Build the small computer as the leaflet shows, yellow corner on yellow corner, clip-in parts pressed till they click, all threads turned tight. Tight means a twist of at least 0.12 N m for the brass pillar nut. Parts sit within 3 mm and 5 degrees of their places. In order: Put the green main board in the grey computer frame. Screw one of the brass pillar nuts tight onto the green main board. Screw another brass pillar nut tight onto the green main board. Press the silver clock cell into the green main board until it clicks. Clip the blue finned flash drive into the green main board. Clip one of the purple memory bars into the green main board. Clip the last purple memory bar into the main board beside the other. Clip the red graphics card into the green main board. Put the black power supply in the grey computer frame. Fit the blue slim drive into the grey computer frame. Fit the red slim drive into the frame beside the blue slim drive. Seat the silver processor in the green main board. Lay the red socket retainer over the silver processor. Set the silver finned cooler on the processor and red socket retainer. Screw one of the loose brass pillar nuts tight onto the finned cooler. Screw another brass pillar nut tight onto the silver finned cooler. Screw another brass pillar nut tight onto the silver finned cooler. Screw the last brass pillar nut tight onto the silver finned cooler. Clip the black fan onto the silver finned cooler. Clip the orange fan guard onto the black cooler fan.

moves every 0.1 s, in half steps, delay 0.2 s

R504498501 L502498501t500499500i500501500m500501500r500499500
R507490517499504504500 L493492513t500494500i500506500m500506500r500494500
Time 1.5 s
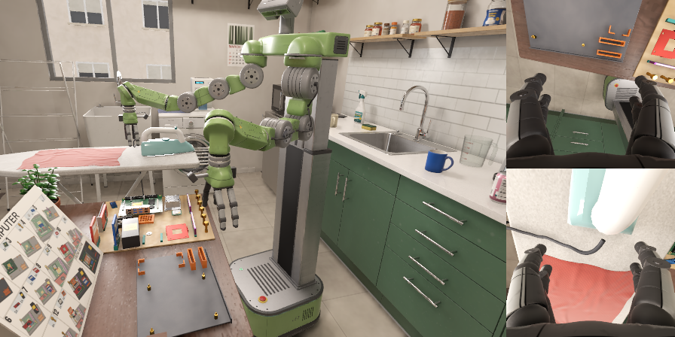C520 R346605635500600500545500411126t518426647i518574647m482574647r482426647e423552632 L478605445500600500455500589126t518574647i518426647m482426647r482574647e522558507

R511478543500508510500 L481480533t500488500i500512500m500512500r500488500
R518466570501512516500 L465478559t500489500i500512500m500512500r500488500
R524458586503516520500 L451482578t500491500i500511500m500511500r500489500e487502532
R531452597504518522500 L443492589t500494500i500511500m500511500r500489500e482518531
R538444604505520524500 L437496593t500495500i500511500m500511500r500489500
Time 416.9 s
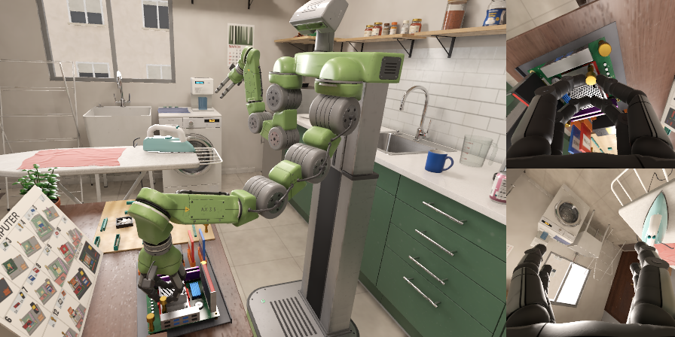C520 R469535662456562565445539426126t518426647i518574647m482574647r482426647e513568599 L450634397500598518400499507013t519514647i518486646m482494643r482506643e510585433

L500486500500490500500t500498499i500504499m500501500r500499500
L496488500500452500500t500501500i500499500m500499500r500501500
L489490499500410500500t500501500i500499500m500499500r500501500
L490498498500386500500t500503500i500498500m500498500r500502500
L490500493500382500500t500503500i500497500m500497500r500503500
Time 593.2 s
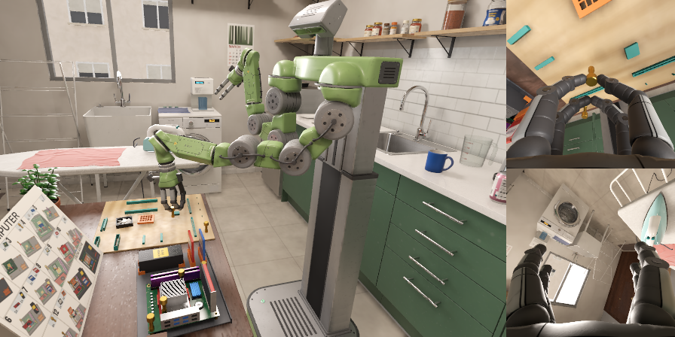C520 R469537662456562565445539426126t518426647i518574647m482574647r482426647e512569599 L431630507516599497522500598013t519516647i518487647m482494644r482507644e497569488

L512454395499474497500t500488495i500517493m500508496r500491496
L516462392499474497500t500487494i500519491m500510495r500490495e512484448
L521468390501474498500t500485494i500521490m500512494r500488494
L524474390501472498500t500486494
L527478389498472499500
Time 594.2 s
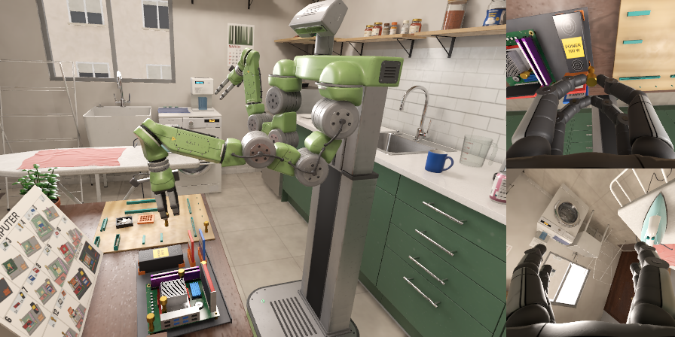C520 R469537661456562565445539426126t518426647i518574647m482574647r482426647e512570599 L440613457516599504478499598012t519515646i518487647m482495644r482506644e506562465

L544498395498474499500t500494497i499510496m500501499r500499499
L547498396500472500500i499510496
L549500397500472500500i499510496e520502454
L551500398498472499500e519504456
L552500401498474499500e519504456
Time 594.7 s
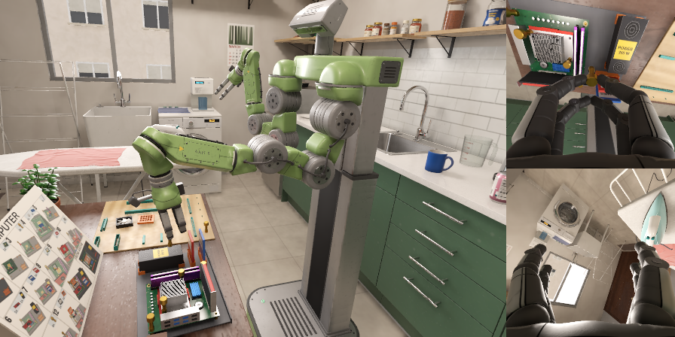C520 R469537661456562565445539426126t518426647i518574647m482574647r482426647e512570599 L451613427514599509452499588013t519516646i518487647m482494644r482507644e513561450

L550504409498476499500t500492498i499511496m500503499r500497499e520504458
L546510422500478500500t500493498i499510496m500502499r500498499e517510464
Re498500499 L536520444500484500500t500492498i499511496m500503499r500497499e512520475
L524526465498490499500i499510496m500502499r500498499
L511522485498496499500t500492497i499511496m500503499r500497499
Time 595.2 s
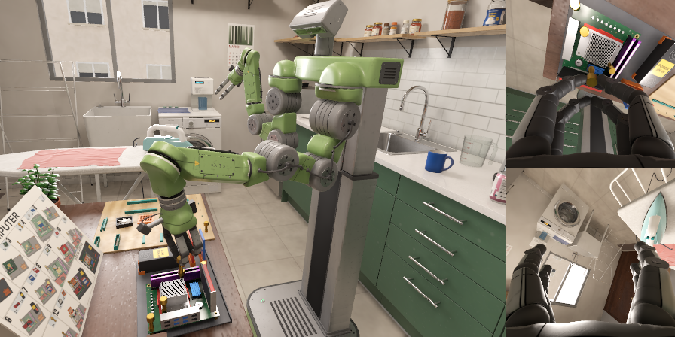C520 R469536661456562565445539426126t518426647i518574647m482574647r482426647e512570599 L462614405513599512435499576013t519516647i518487647m482494644r482507644e517562442

Lt500493497i499510496m500502499r500498499
Li499510496
L504498502i499510496
hold
L503502499
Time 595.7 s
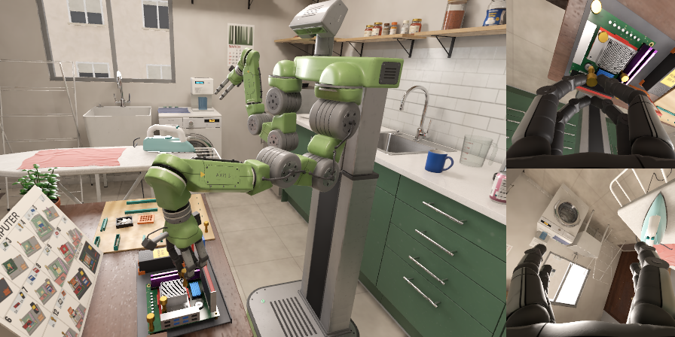C520 R469537661456562565445539426126t518426647i518574647m482574647r482426647e512570599 L465618401512599512432500573013t519516647i518487647m482494644r482507644e518566440

L502520496504500502500
L504538495505500503500
L504548497
L503548499502500501500
L502538501
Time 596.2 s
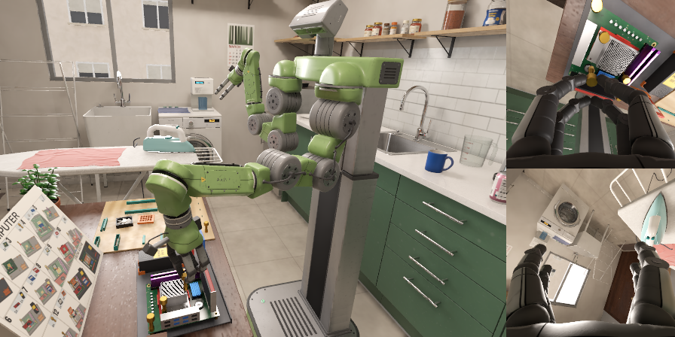C520 R469537661456562565445539426126t518426647i518574647m482574647r482426647e512570599 L465623400512598514432497573013t519516647i518487647m482494644r482507644e519570439

L503526499
L502512501
hold
hold
hold
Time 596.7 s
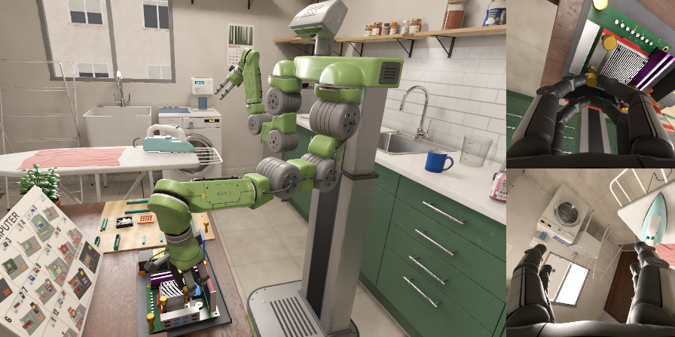C520 R469536661456562565445539426126t518426647i518574647m482574647r482426647e512570599 L465631400511598515432497573013t519516647i518487647m482494644r482507644e519573439

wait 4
L499504502
L499508502501500498500
L500508500
L500508500
L501506503
